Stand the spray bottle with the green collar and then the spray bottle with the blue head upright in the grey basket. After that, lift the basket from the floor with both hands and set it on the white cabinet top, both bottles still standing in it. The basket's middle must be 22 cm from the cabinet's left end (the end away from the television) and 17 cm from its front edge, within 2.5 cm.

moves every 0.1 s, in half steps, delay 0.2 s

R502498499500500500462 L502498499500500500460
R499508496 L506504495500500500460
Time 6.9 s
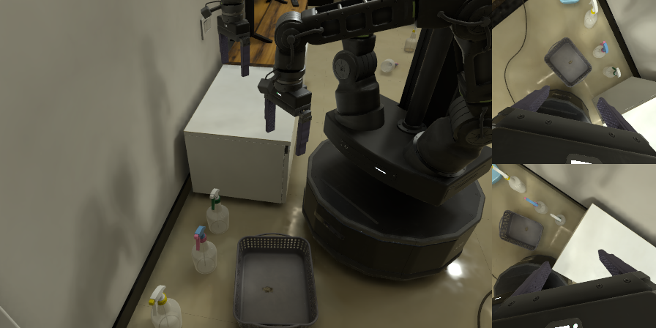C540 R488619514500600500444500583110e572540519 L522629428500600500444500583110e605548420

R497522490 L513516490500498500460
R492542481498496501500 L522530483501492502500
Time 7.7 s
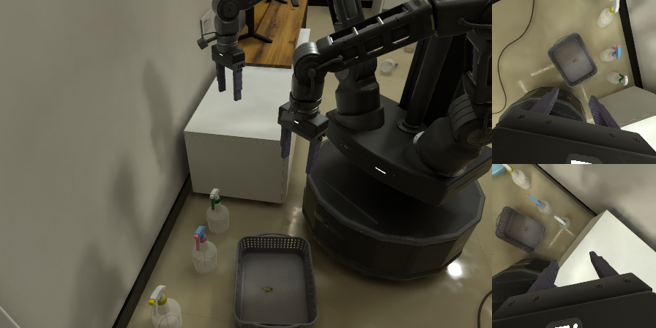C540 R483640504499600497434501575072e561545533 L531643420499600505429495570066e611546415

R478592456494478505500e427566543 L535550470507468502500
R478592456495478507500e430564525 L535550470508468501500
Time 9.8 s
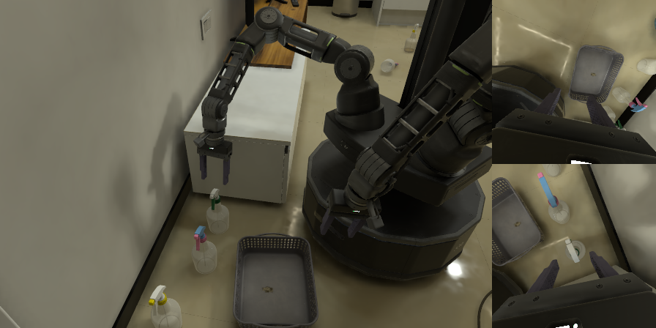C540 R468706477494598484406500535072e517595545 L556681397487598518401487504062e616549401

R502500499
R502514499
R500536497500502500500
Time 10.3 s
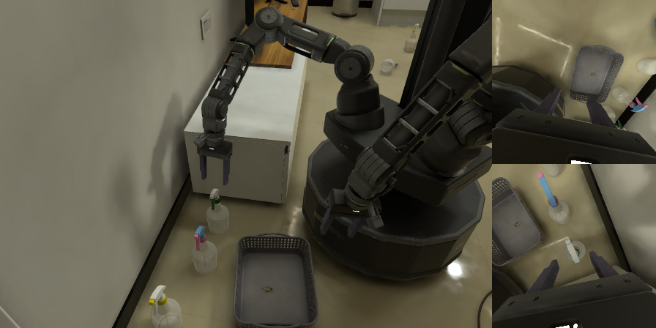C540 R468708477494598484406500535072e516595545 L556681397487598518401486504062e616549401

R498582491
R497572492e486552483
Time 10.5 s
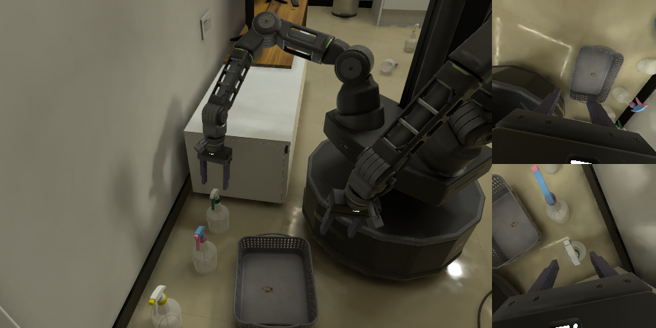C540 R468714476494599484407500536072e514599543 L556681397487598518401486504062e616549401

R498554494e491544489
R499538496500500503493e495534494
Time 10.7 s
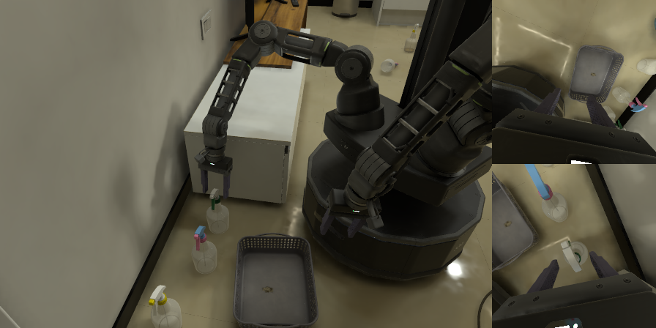C540 R468724475494599484407501537071e512605540 L556681397487598518401486504062e616549401

R500518497e497514492
R500504500500500500493e498502494
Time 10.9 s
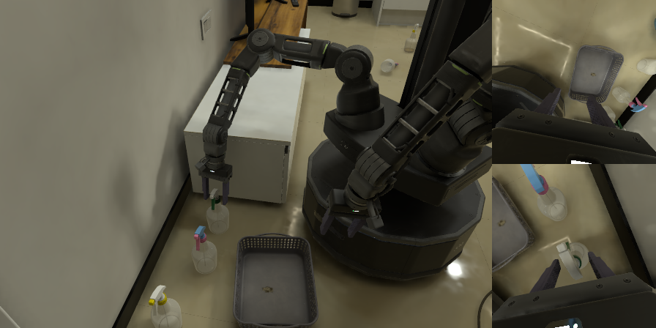C540 R467731475494599484407501537065e511611539 L556681397487598518401486504062e616549401

hold
R500498500500500500493
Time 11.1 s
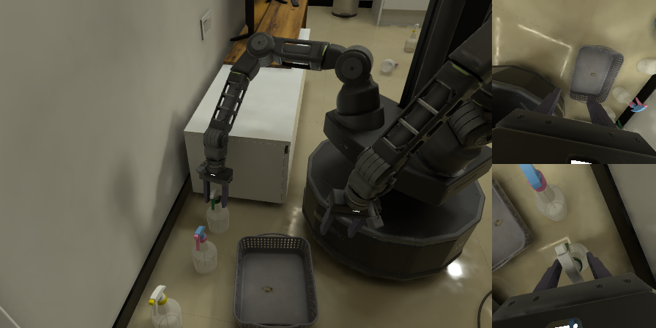C540 R467733474493598484407500537058e511613538 L556681397487598518401486504062e617549401

hold
R500498500500500500493
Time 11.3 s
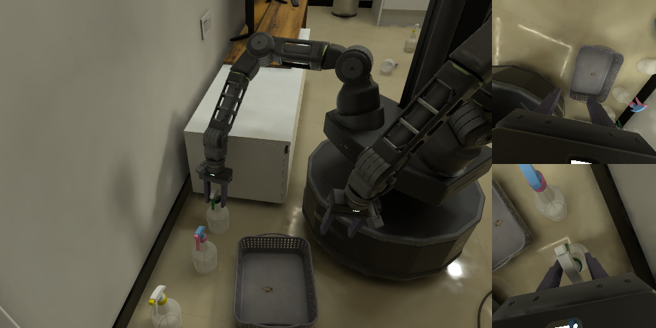C540 R467733474494599484407500537051e511612538 L556681397487598518401486504062e616549401

hold
R501498502500500500493
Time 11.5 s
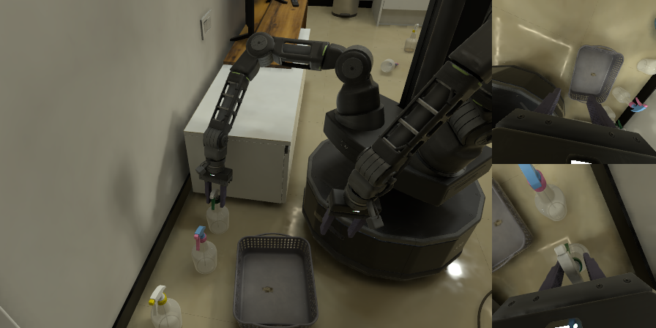C540 R467733474494599484407500537044e510613538 L556681397487598518401487504062e616549401

hold
R500498500501500502493
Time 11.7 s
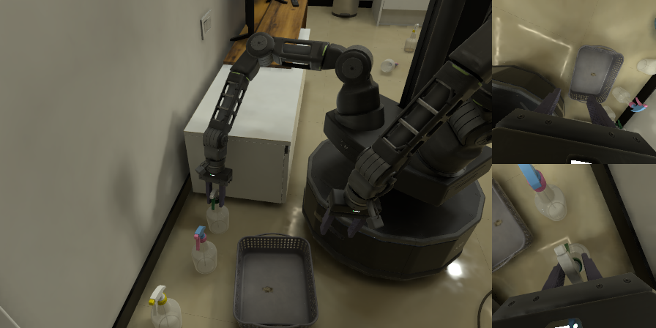C540 R467733474494599484407500537038e510613538 L556681397487598518401487504062e616549401

hold
hold
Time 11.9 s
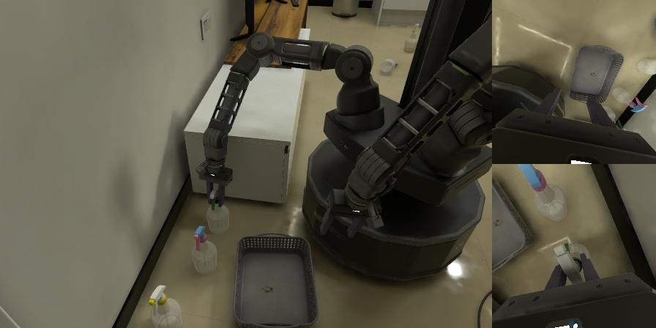C540 R467733475494599484407500537031e511613538 L556681397487598518401486504062e616549401

hold
R500482500
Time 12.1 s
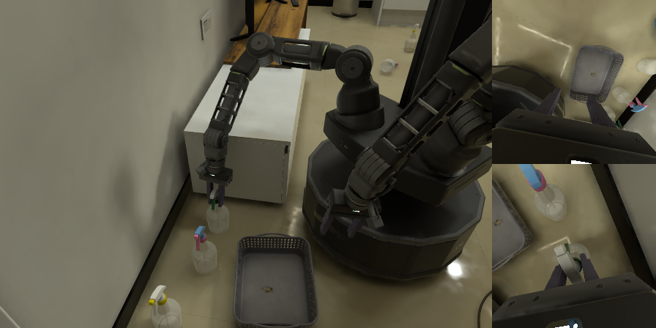C540 R467733474494599484407500537031e510612538 L556681397487598518401486504062e616549401

R500462500
R500434500e510460515
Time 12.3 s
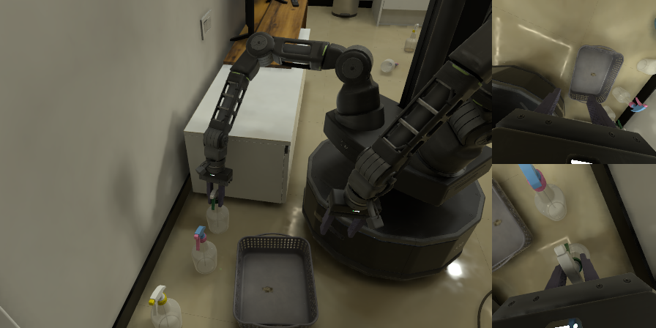C540 R467733474494599484407500537030e510612538 L556681397487598518401486504062e616549401

R503414498499498498500e515450522
R511402488499488498500e516444518
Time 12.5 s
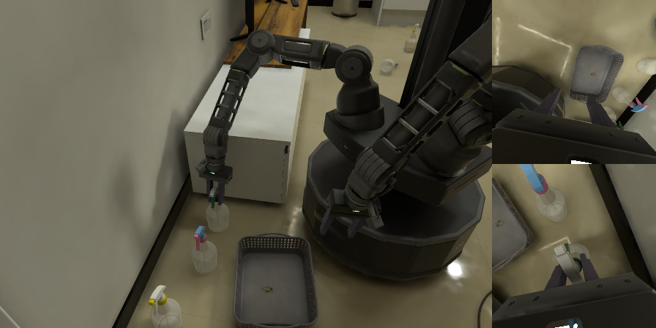C540 R467730474493599484407499537030e511609538 L556681397487598518401487504062e616549401

R521404478500478500500e516446510
R535420464500470500500
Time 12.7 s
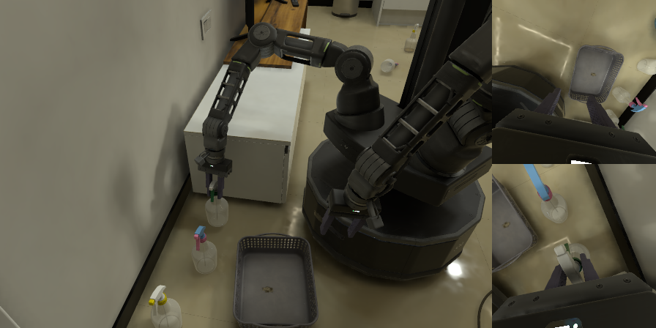C540 R468720474493598484407500537030e512604541 L556681397487598518401487504062e616549401

R547440453500464500500
R556462442500462500500
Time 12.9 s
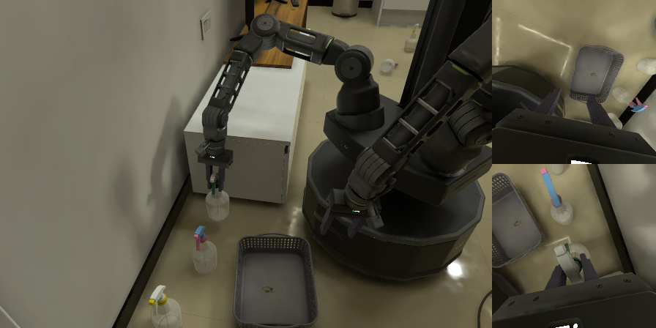C540 R469712473494598484405500531030e514597542 L556681397487598518401487504062e616549401

R561478439500462500500
R563490437499464498500e489508473
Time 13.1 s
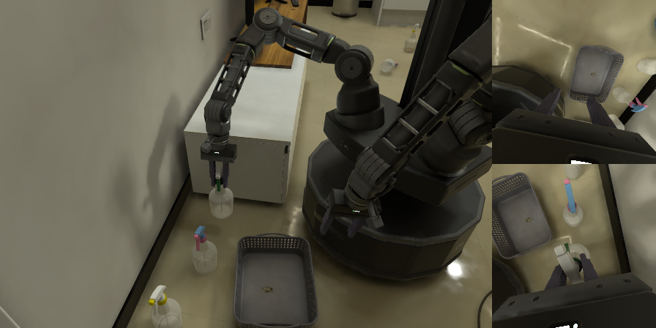C540 R475703467497598483401499516030e515594541 L556681397487598518401487504062e616549401

R564494436499464498500e486516470
R564496436500462500500e486514463
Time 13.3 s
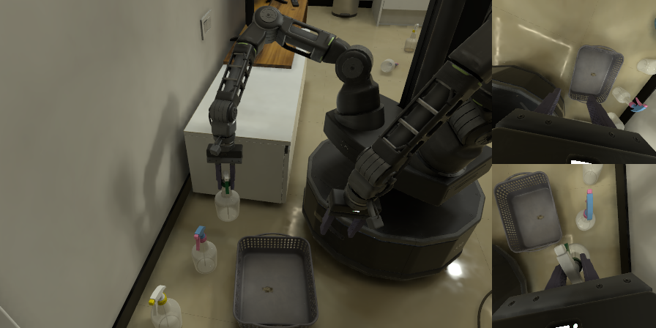C540 R480701462499599483400499505030e515592538 L556681397487598518401487504062e616549401

R563498435500462500500e485512456
R564498436500464500500e486514457
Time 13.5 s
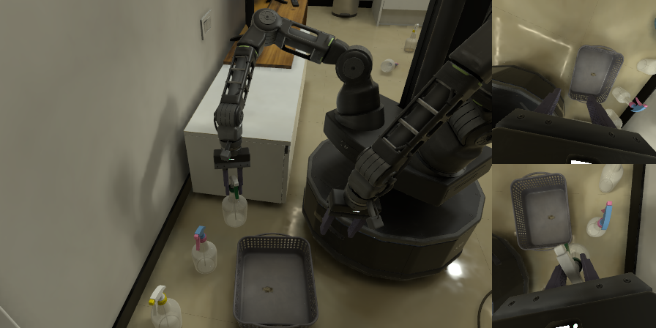C540 R488700453502598483401500488030e513594535 L556681397487598518401486504062e616549401

R564498436500464500500
R564498436500462500500
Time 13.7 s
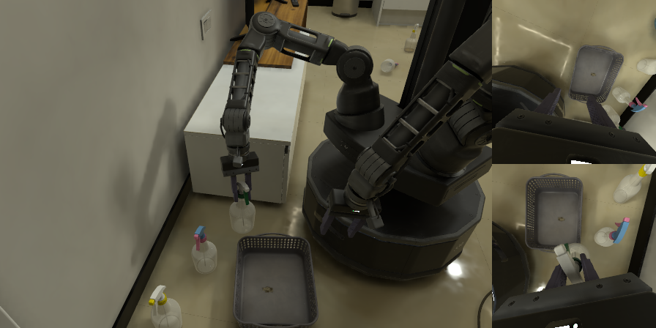C540 R495700446505599484404500473030e511595530 L556681397487598518401486504062e616549401

R563498437499464498500
R563500437497468500500
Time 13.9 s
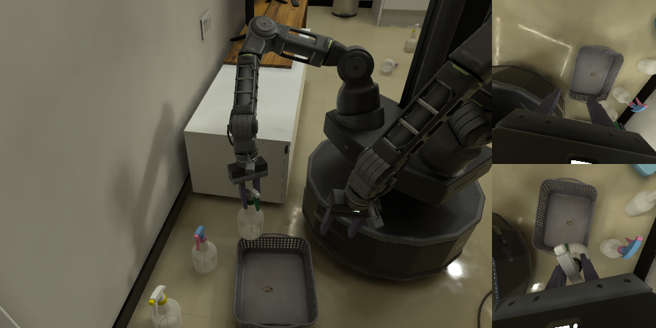C540 R500700441506599484407500463030e510597525 L556681397487598518401486504062e616549401

R560504440498472501500e495520443
R545510454500482500500e497522454
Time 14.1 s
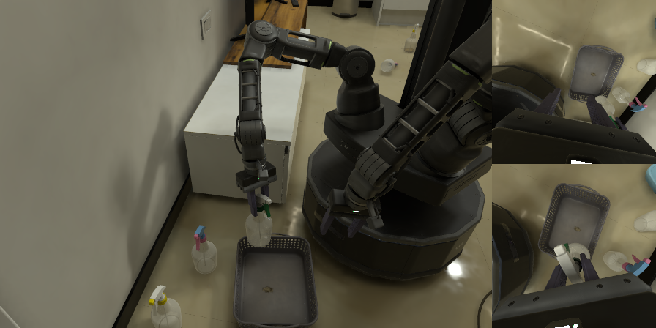C540 R509700432509599486415500447030e509598518 L556681397487598518401486504062e616549401

R530512471e498518468
R513508487
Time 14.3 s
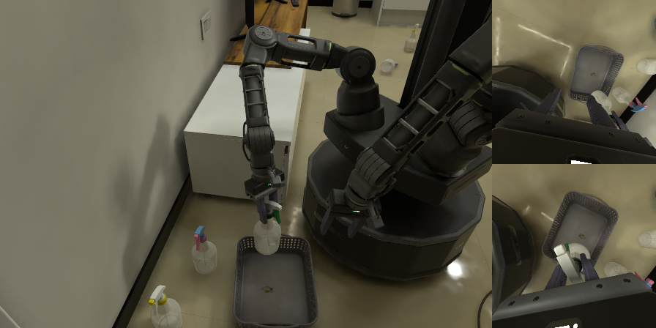C540 R516701425511598486421500438030e508600512 L556681397487598518401486504062e616549401

R503502498498500501500
hold
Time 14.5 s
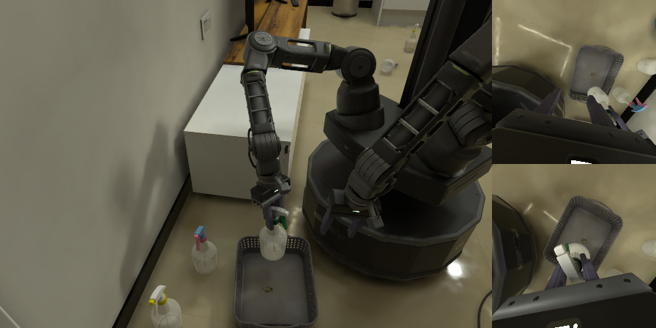C540 R519703422511598487423500436030e508602508 L556681397487598518401486504062e616549401

hold
R502514499
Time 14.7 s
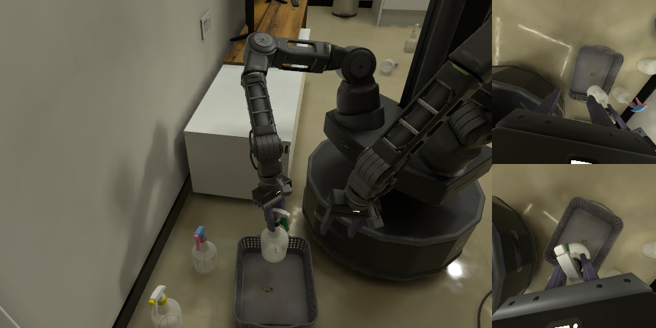C540 R519703421511598486423500436030e508602508 L556681397487598518401486504062e616549401

R500532497
R502556496
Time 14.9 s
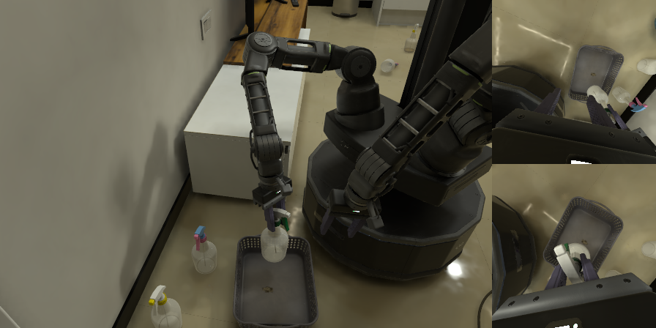C540 R519703421511598486423500436030e508602508 L556681397487598518401486504062e616549401

R503574498
R500584497e498552481
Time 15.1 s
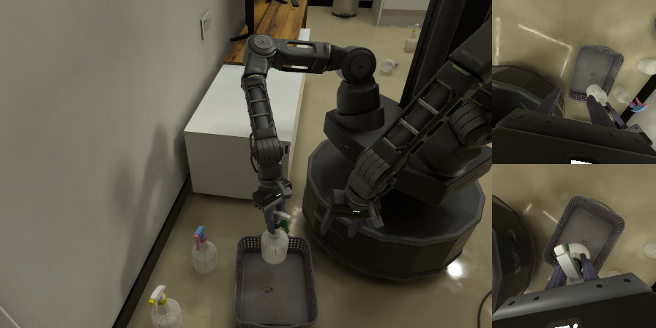C540 R519707421511598486423500436030e508604507 L556681397487598518401486504062e616549401

R500582500e499556483
R501564502e500542487
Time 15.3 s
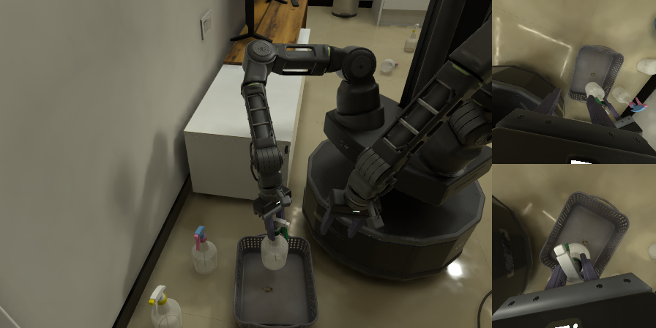C540 R520715421511598487423500436030e508608504 L556681397487598518401486504062e616549401

R500542500e501528489 Le496500498
R498528501e501520492
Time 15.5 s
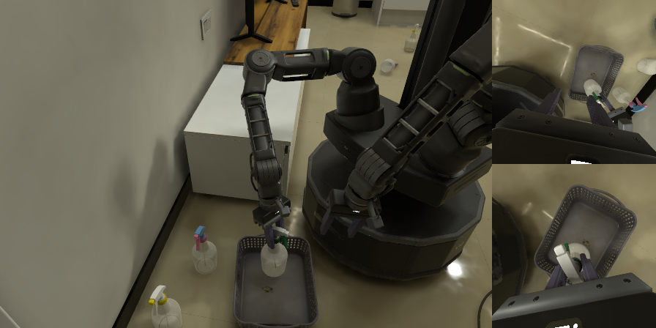C540 R520725420511598487423500436030e508615502 L556681397487598518401486504062e617550401

R500520500500500500536e501516494 Le497498500
R500510500
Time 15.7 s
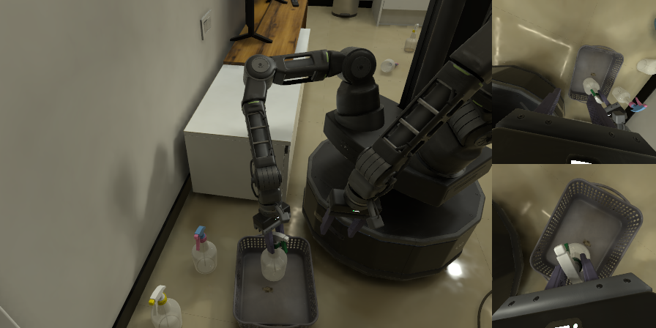C540 R520730420511598486423500436030e508618501 L556681397487598518401486504062e617549401

R500502500
hold
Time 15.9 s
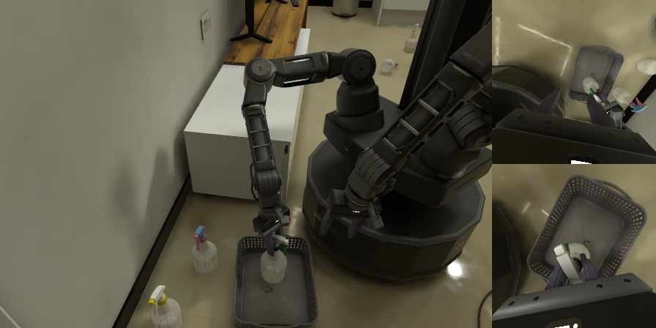C540 R520732421511598487423500436030e508620501 L556681397487598518401486504062e617550402

hold
hold
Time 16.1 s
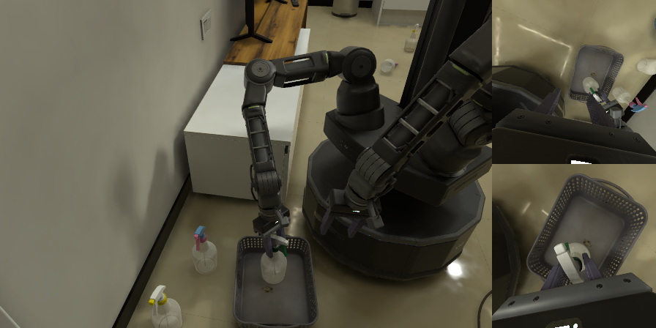C540 R520733420511598486423500436045e508620501 L556681397487598518401487504062e616549401

hold
hold
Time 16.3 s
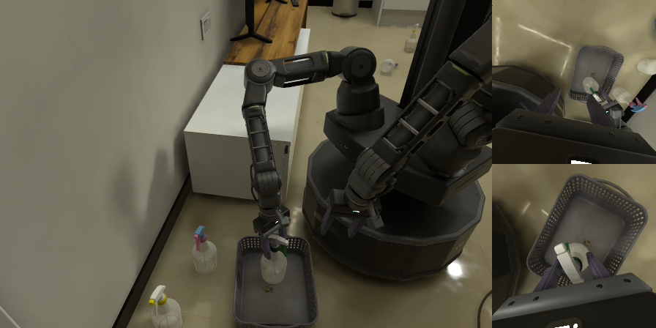C540 R520733420511598486423500436058e508620501 L556681397487598518401486504062e616549401

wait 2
R498480501
R497458502
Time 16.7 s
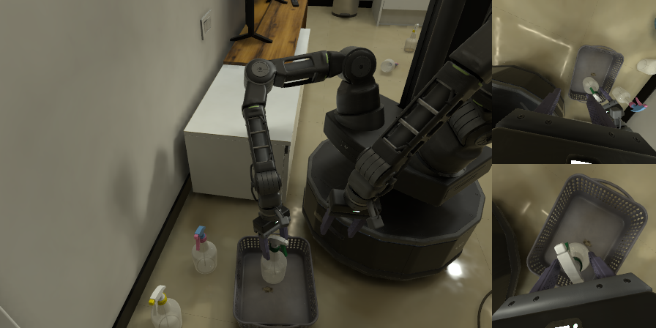C540 R520733420511598486423500436066e508620501 L556681397487598518401486504062e616549401

R495432504
R492412506500500500506e498448527
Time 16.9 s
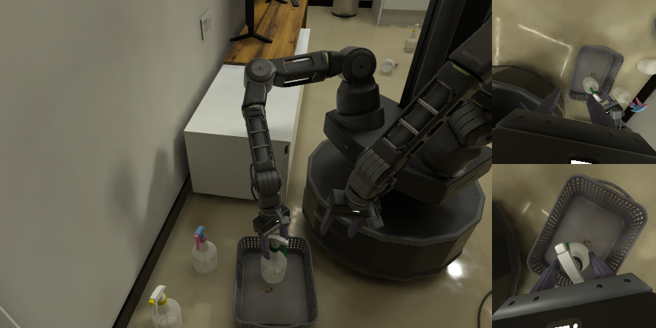C540 R520731421511598486423500436066e508619501 L556681397487598518401486504062e616549401

R479402512500502500500e500446536
R463404514499508498500e501454540
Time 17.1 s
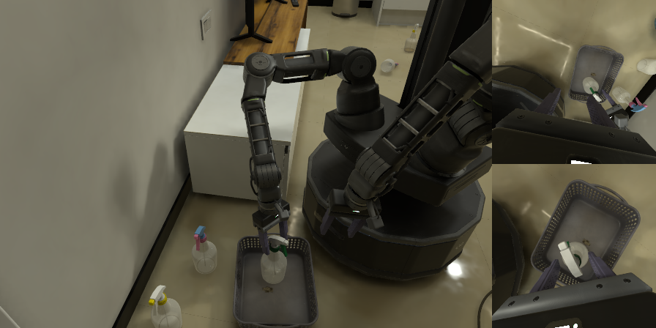C540 R519724421511598486423500436066e507614503 L556681397487598518401486504062e616549401

R446422515496520498500
R434444517495530497500
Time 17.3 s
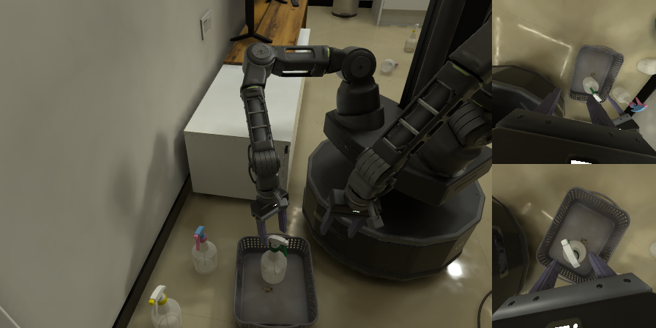C540 R517714422511598486423499437072e508608507 L556681397487598518401486504062e616549401

R425466518493536498500
R421480519493538498500
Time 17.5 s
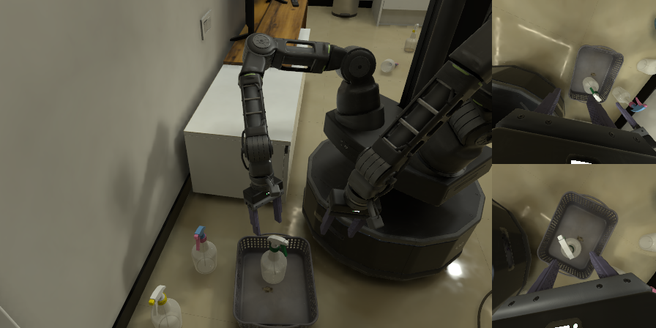C540 R513706423510598485420499440072e508603512 L556681397487598518401486504062e616549401

R418488519493538498500
R418494519493538498500e501508530
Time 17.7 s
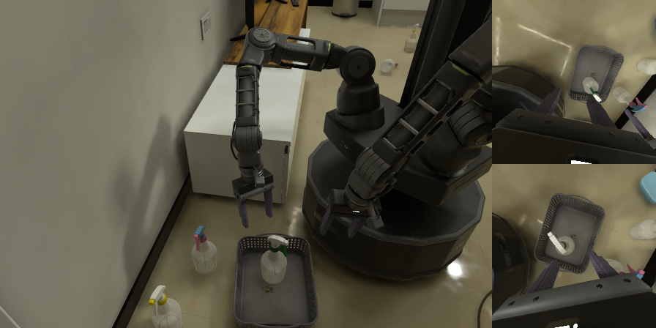C540 R503701426509598480411499454072e508601516 L556681397487598518401486504062e616549401

R420496518492536499500e500512526
R420498518492536499500e501510520
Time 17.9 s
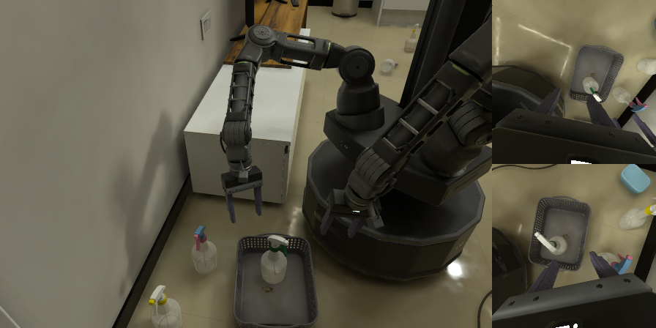C540 R494699428507597477406499467072e509600520 L556681397487598518401486504062e616549401

R418498519494538499500e500510513
R420502518494538499500
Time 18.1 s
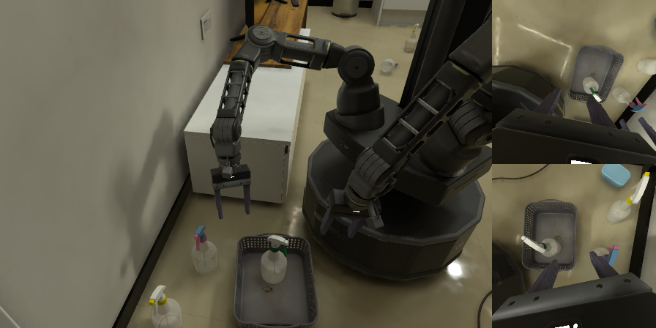C540 R485699430504596473402498481072e509602523 L556681397487598518401486504062e616549401

R420512515493534501500
R426524513493530501500
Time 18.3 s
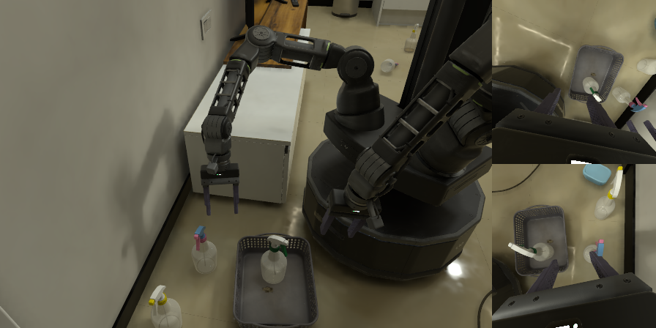C540 R476699432500595470400499495072e509603524 L556681397487598518401486504062e616549401

R453530504494520499500
R478532497498510501500
